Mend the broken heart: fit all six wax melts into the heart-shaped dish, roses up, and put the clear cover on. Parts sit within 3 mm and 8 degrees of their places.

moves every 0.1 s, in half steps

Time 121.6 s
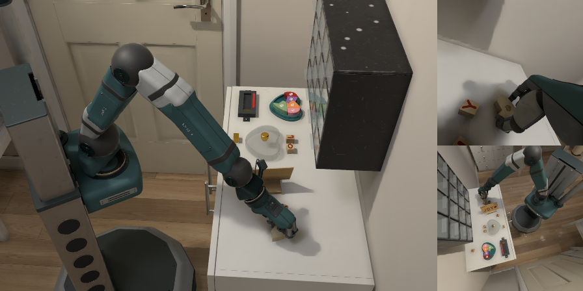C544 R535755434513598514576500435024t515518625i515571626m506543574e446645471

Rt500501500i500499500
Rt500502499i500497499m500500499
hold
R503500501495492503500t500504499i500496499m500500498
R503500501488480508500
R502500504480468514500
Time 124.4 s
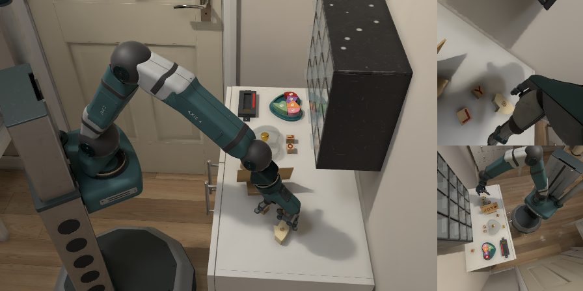C544 R531746436478597508589524461065t515491624i516599626m506543574e445644473

R496500500507512505500
hold
hold
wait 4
R502500499
hold
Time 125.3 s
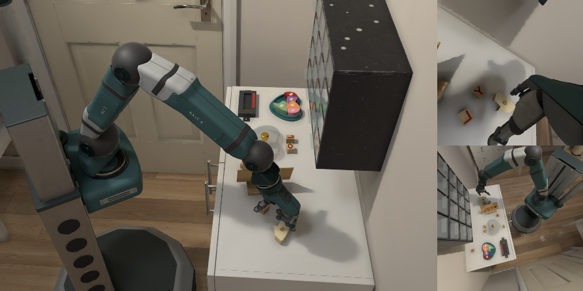C544 R531746436477597511587525458065t515491624i516598626m506543574e446645472

hold
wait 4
R504502513500496500500
R507502528500494500500
R510504538501492502500
R510506538501492502500
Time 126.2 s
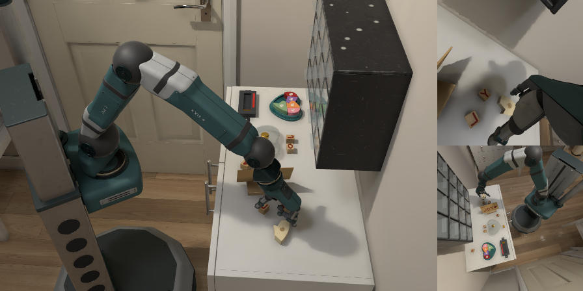C544 R532746441476597510589526462065t515491624i516598626m506543574e446645473

R506518526
R503526514500498500500
R501526506
R501520502
R496510500
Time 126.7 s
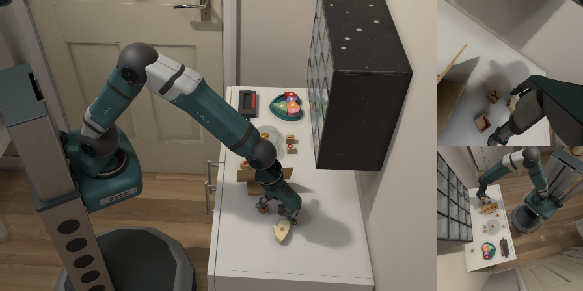C544 R533752444475596510590526464065t515491624i516598626m506543574e449646474

R489502501
R479500502499502498500
R470500504
R468500503500502500500
R469498500500502500500
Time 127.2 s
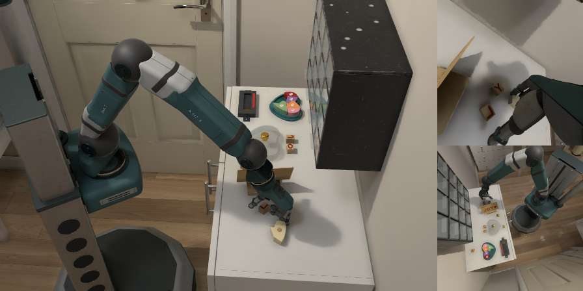C544 R527752445476597510589525463065t515491624i516598626m506543574e445644475

R469500496501504502500
R469500491501506502500
R470500486500506500500
R471500483500506500500
R473500482500506500500
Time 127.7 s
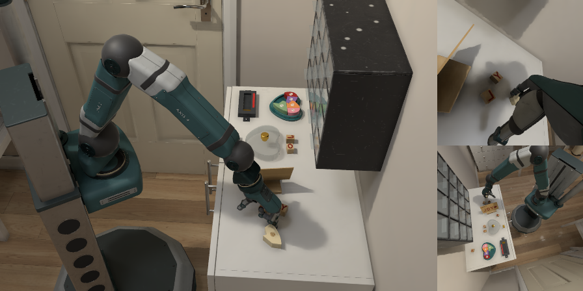C544 R519752442477597511587526459065t515491624i516598626m506543574e440641475

R472500480500506500500
R473498478500506500500
R475500477501506502500
R478500473501508502500
R481500471500508500500
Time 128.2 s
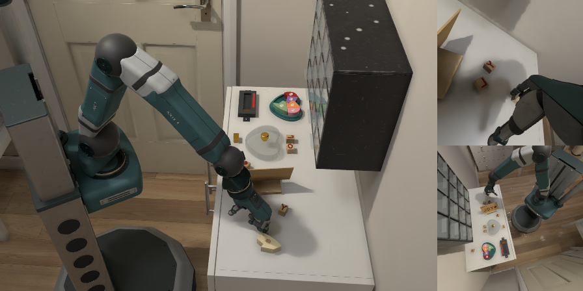C544 R513752437477596513584526453065t515491624i516598626m506543574e437640474

R487500469500508500500
R491500469500506500500
R494500474500506500500
R495500482
R499498494
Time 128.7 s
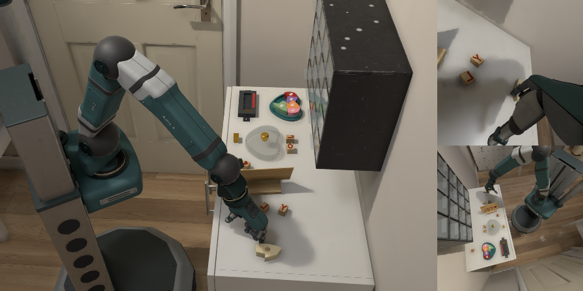C544 R510752430478597514582526449065t515491624i516598626m506543574e436641472

R499492503
R499480507500498500500
R500472504
R501478502
hold
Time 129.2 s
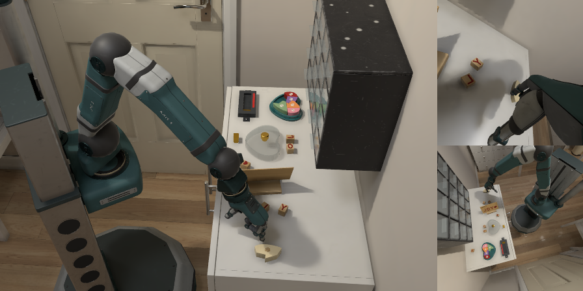C544 R510747431478597514582526449065t515491624i516598626m506543574e434640474

hold
hold
R506494490500508496500t500514501i499492500
R514488479502520490500
R523484466504534482500t500513500i500493499
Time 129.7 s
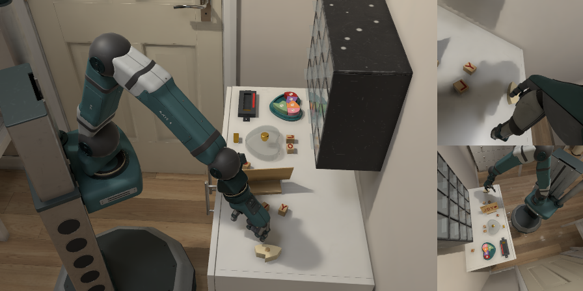C544 R513746428484597517578523442049t515503625i515591626m506543574e434640474

R529484454506546477500t500502500i500494499
R530490449508552471500t500503499i500498499
R531502451508550471500t500501500i500501500
R524514459505538475500t500503500i500501500m500500499
R518522469504526482500t499500500i500499500m499500500
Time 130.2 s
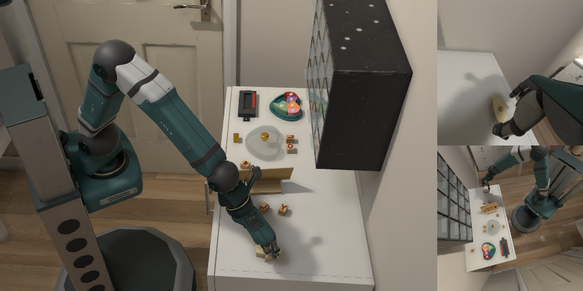C544 R522746417515596524553513416044t515507624i515589625m506544574e436641470

R510522484502514490500t500502500i500496500m500500499
R502518495t500501500m500500499
Rm500500498
R499502498500500500500i500501500m500500501
Ri500501500
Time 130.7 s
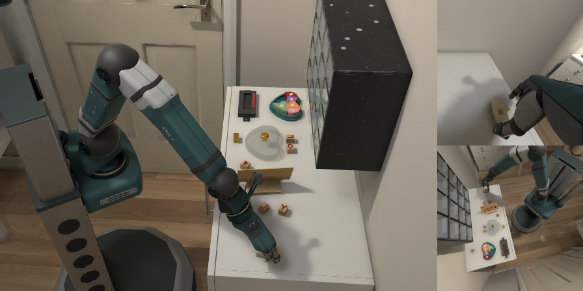C544 R523749416519595524549512414042t515508624i515586625m506543573e439643468

hold
hold
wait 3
R497508504503510492500t500504500i500495500
R496516504504516485500
R496524504503512487500t500504500i500495500
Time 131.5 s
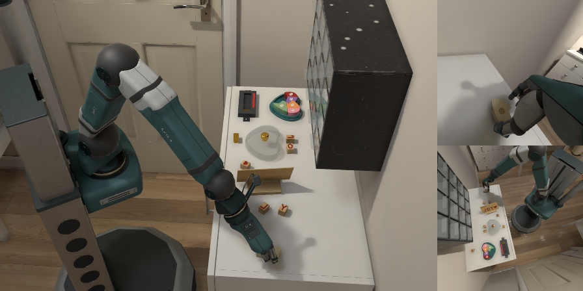C544 R522751416527593524544510411037t515511624i515582625m506544574e438643468

R497528504502506495500t500504500i500495500
R500524500i500495500
R500516500t500503500i500495500
Rt500503500i500495500
R500502500t500504500i500495500
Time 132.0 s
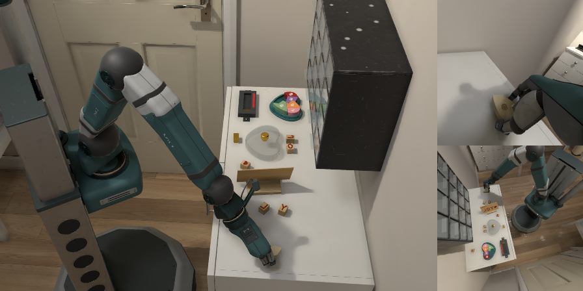C544 R522755416528593524542510410029t515515624i515575626m506544574e441644466

Rt500504500i500495500
Rt500504500i500495500
Rt500501500i500498500
Rt500501500m500500499
R498500501500502500500m500500498
R498502501504508494500
R496502502505514488500t500504499i500496499m500500498
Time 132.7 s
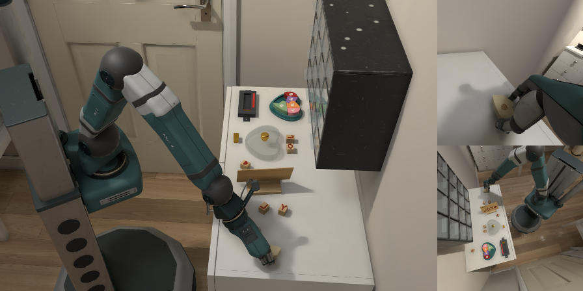C544 R522755416530592524540510409027t515516625i515573626m506544573e440644466

R496502502504516487500
R497502499505514488500
hold
R500500500501502497500
hold
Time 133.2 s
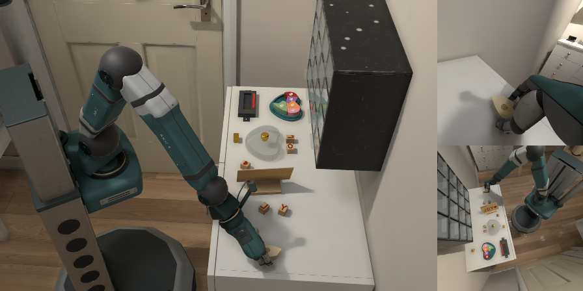C544 R522756416540589523532510406026t515517624i515572625m506544571e440644466

hold
Rt500502500i500498500
R500498500t500501500i500499500
R500490500t500499500i500501500
R500482500498498501500t500497500i500503500
R498472501492492502500t500495500i500505500
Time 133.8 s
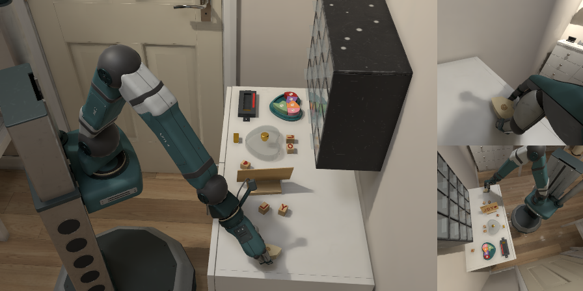C544 R522754416540589523533510406028t515516624i515574625m506544571e439643467

R498466501485482505500t500487500i500515500m500500501
R496476502477472507500t500490500m500500502
R496490502471468510500
R498498501477474507500m500500502
R498500501485484505500
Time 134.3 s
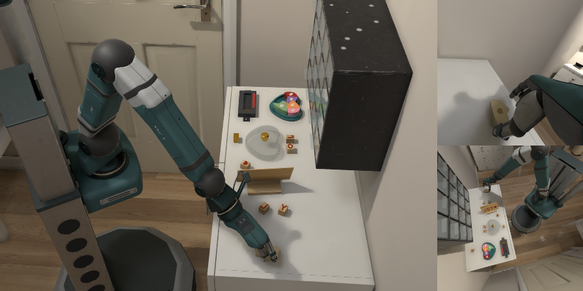C544 R521749416530595513553495415046t515505624i515588625m506543573e436641470

R498500501492492502500
hold
hold
hold
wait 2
R506504504496492506500t500506500i500496500
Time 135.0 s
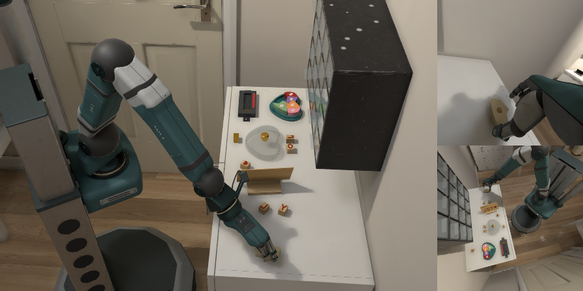C544 R521749416528595510556492418046t515504624i515588625m506543574e435641470

R512510505493484513500
R509518504492484511500i500495500
R505522502495490507500t500505500i500495500
R501518502t500505500i500495500
R501512502i500495500
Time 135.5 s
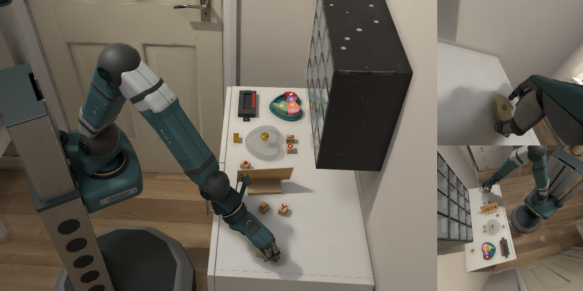C544 R522754417520598508565493424034t515513624i515581625m506543574e439643468

R500506500t500504500i500495500
Ri500495500
Rt500504500i500495500
Rt501500500i500499500
Rt501504500i501496499m500500499
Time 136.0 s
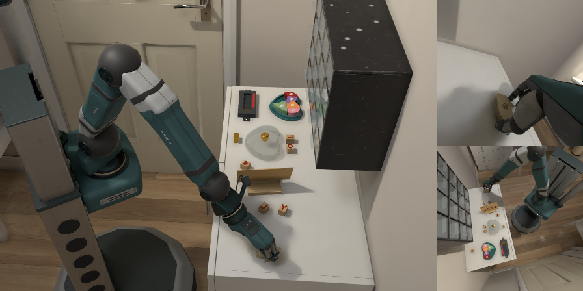C544 R522754417520598508565493424030t515515624i515577626m506543574e439643468

Rt501506500i501493499m500500497
Ri501494499
Rt500507499i500493499m500500497
Rt500507499m500500497
Rm500500497
Rm500500497
hold
Rm500500497
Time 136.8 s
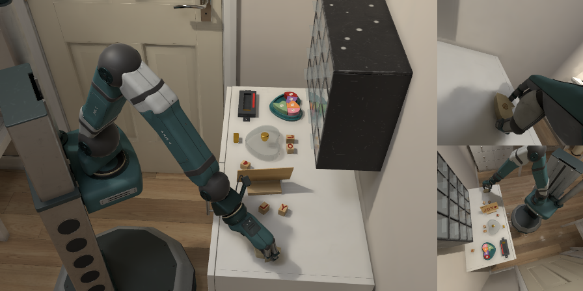C544 R522754417520598508565493424028t515516624i515575625m506544567e439643468

hold
R501492502
R501482506m500501499
R505466527500496500500
R508452552500490500500
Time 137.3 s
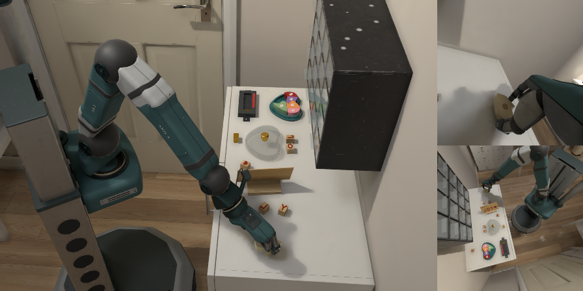C544 R523749421520598509566493426029t515516624i515575625m506544565e437641470

R511442580500484500500
R516434599500480500500
R518432612501478502500
R520436615503476501500
R520442620503476501500
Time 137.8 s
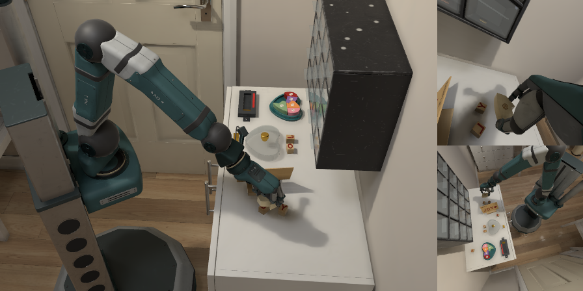C544 R526732447518598513579493440029t515516624i515575625m506545565e425636483

R522450623503474501500
R522460628504474500500
R522470632504474500500
R521482635506474499500
R521492635506476499500
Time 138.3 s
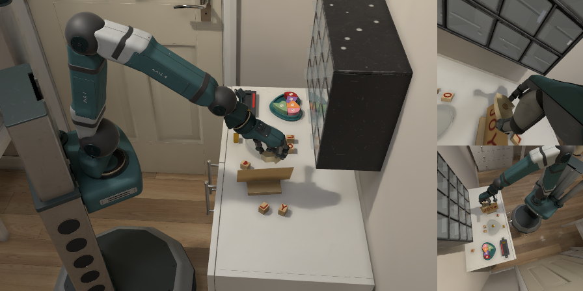C544 R531724480514597519591495459029t515516624i515575625m506545565e418634489

R522504637506476499500
R522512637506476499500
R522516637506476499500
R524520636504476500500
R524524636504476500500
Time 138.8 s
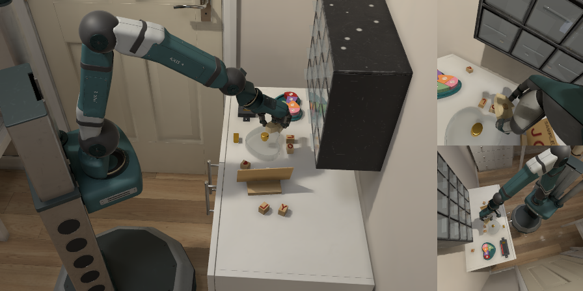C544 R537728513509596525598496480029t515516624i515575625m506545565e425636492

R525526635502474499500
R524528633502474499500
R526532632501476497500
R526534632501476497500
R527534630499476498500
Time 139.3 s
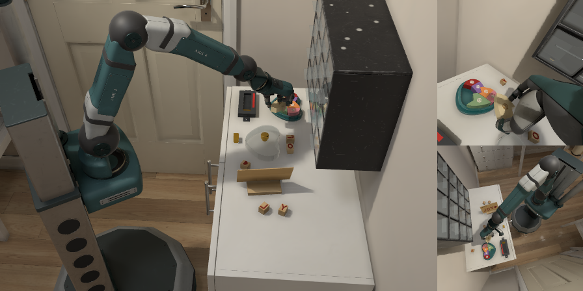C544 R543736547503596526600496503029t515516624i515575625m506545565e440641501

R526536623499478498500
R523534614499480498500
R518530589501486497500
R512524563501490497500
R505518536
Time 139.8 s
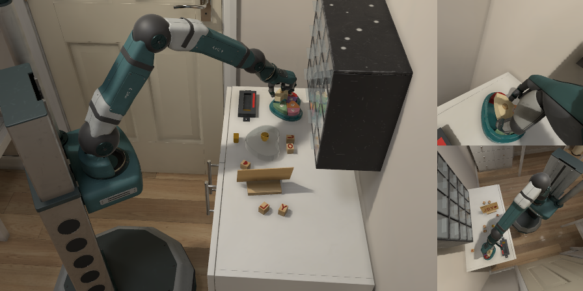C544 R548743570501597525598495517029t515516624i515575625m506545565e452650513

R502514517
R501508506
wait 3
R500500500500500500500
hold
hold
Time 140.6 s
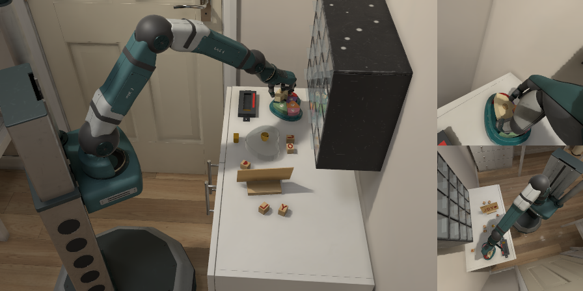C544 R548745571501597526598494517029t515516624i515575625m506545565e453651514

R494500501509504496500
R489504501516508492500
R491508500513508494500
R496512500507504496500
R497512499
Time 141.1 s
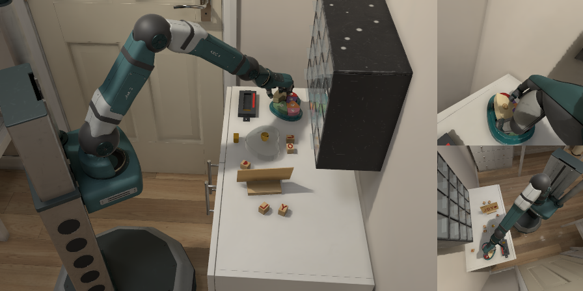C544 R547747571507594534599489512029t515516624i515575625m506545565e452650514

R499510498
hold
hold
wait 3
R502502499
R504504498
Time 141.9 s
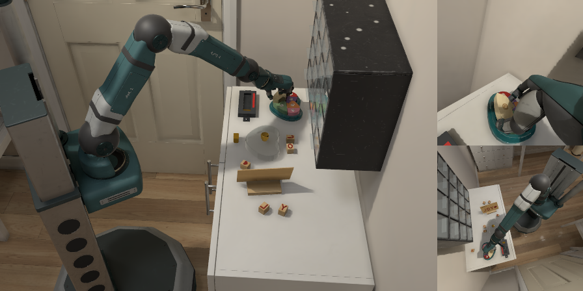C544 R547748571507594534599488512029t515516624i515575625m506545565e453651514

R503508496
R501510497500500500500
R501510497
R502508499
hold
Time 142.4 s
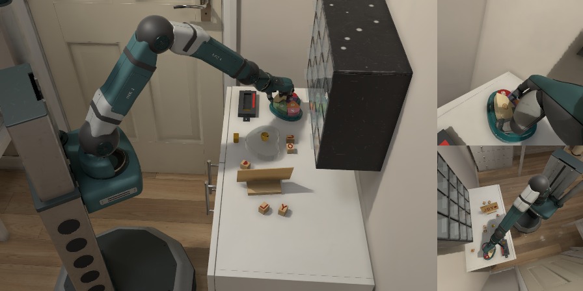C544 R548750571507594534599488512029t515516624i515575625m506545565e454651514

hold
Rt500504500i501497500
Rt500501500i500501500
Rt500498500i500502500
Rt500496500i499504500
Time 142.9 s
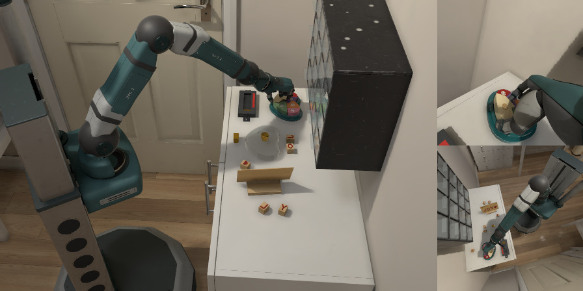C544 R548750571507594534599488512031t514514624i515576625m506545565e454651514

Rt500495500i499507500m500499502
Ri500508500m500499505
Rt501499500i501507500m500500506
Ri501505500m500500506
R499494498m500500505
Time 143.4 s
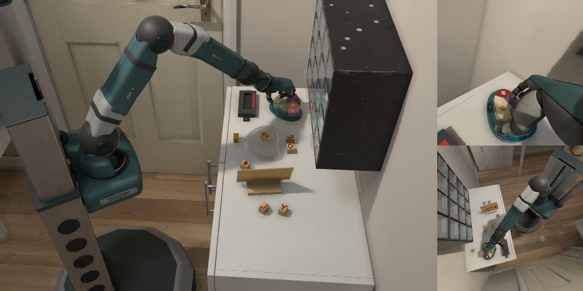C544 R548750571507594533599488512039t515511624i515585625m506544572e454652514

R497484495498500501500i500499500
R491464478496498500500i500497500
R484442450489498501500
R473434424485496501500
R467440407479494502500
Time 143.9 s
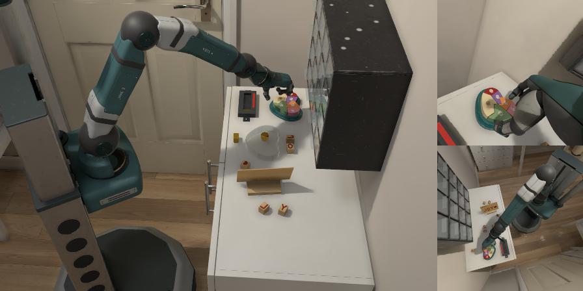C544 R543738558506597525598490515037t515511624i515583625m506544574e446645508

R465460395475492504500
R464482388473492505500
R462500385476494505500
R463512386476494505500
R469522402480496505500
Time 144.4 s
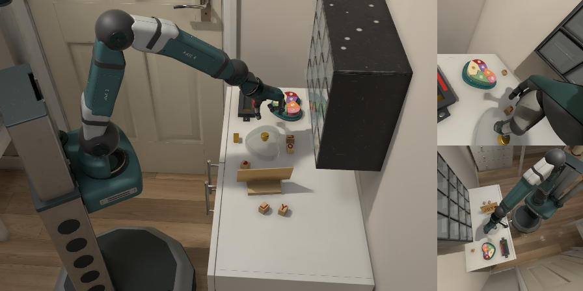C544 R533736529502600504598497522037t515511624i515583625m506544574e433638498

R477528424485498505500
R486528451
R495524476495500503500
R500516491
hold
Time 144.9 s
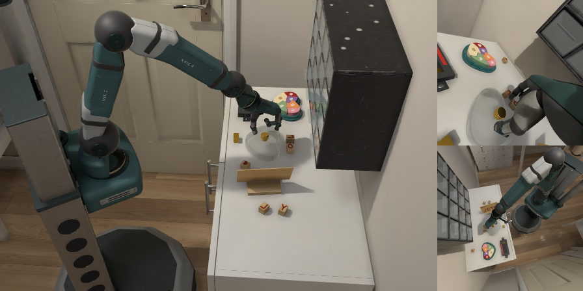C544 R530742521500600499597500523037t515511624i515583625m506544574e433638496

R499502498500500500500
R499500498
hold
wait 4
R500508500t500504500i500494500
R500516500
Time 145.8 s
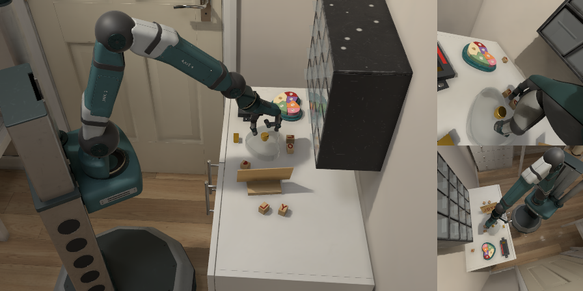C544 R530743520500600499597500523034t515513624i515580625m506544574e433638496

R500524500t500504500
R498526501t500504500i500495500
R500520500
R500512500t500504500i500496500
R500506500t500504500i500496500
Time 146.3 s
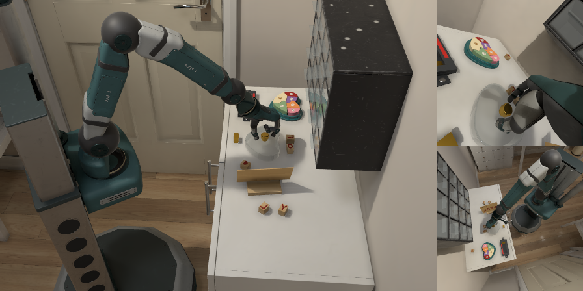C544 R530748520500600499597500523025t515518624i515573625m506544574e437639497

Rt500504500i500496500
Rt500504500i500496500
Rt500504500i500496500
Rt500504500i500496500
Rt500504500i500496500
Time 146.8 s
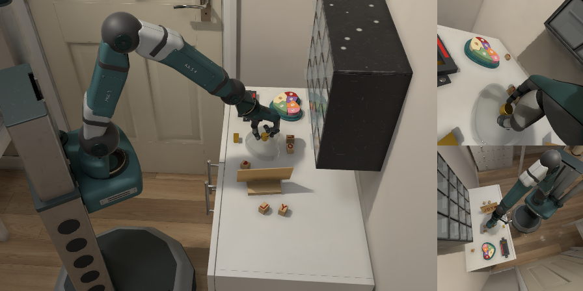C544 R530748520500600499597500523017t515524624i516568625m506544574e437639497

Rt500505500i500496500
Rt500505500i500496500
Rt500505500i500496500
Rt500502500i500499500
Rt500508498i501493498m500500499
Rt501515495i502486495m500500497
Rt501518494i502483494
Rm500500497
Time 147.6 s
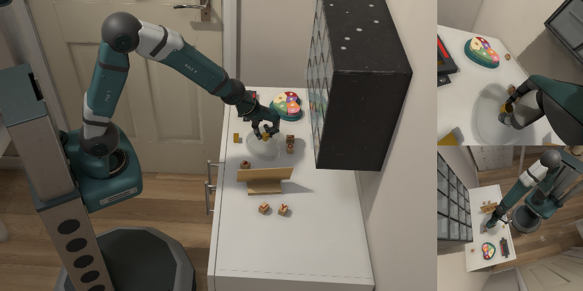C544 R530748520500600499597500523010t515529624i516563625m506544572e437639497

Rt501518495i502483495m500500497
R500500500502502499500m500500497
R501500497507508501500m500500497
R500500496510516502500
R500500496515522504500i503483494m500500497
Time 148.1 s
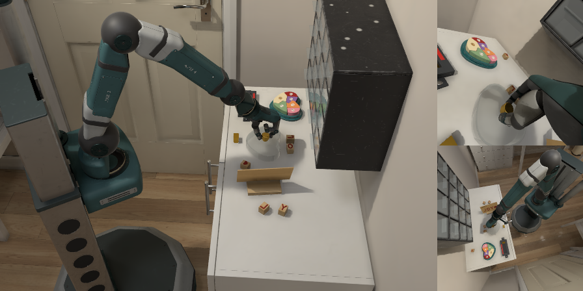C544 R530748520500600503599500517010t515529624i515563625m507544568e437639496

R500500496517524503500
R501500497513520500500
R499500498509512500500m500500497
hold
hold
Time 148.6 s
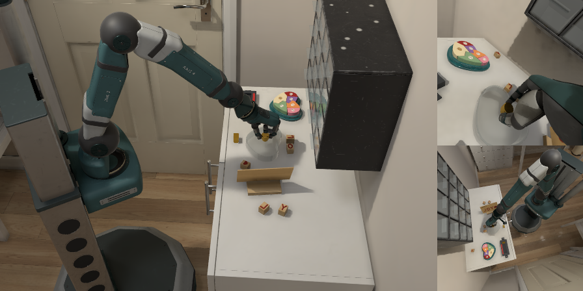C544 R530748520500599513600500502010t514529624i516563625m507544564e436639496

Rt502516495i502486495m500501499
Rt501507498i501494498
Rt500499500i500501500m500500501
Rt500497500i500502500
Rt500495500i500504500
Rt500494500i500507500m500500502
Rt501496500m500500506
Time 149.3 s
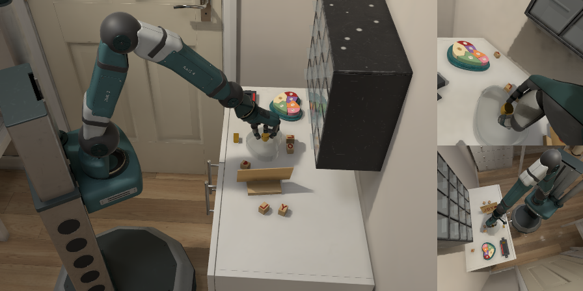C544 R530748520500599513600500502017t514524624i515568625m507544564e436639496

Ri500503500m500499507
Rm500499507
Rm499500505
R500500500498498501500
hold
